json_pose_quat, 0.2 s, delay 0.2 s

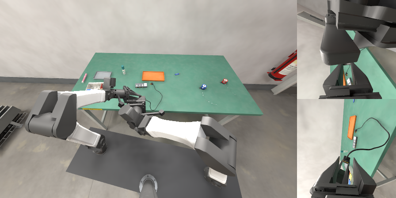R 353 110 995, 91 25 -33, -32 -7 -95, 40. L 371 146 988, 41 -83 -38, -57 9 -81, 21. Camera 24 15 1495, 56 12 -82, 20 -98 0
{"right": {"position": [0.353, 0.110, 0.995], "rotation": [0.465, -0.644, 0.499, -0.348], "gripper": 0.040}, "left": {"position": [0.371, 0.146, 0.988], "rotation": [0.009, 0.383, -0.738, 0.556], "gripper": 0.021}}

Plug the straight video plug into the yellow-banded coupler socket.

{"right": {"position": [0.331, 0.100, 1.001], "rotation": [0.464, -0.647, 0.498, -0.343]}, "left": {"position": [0.371, 0.147, 0.988], "gripper": 0.011}}
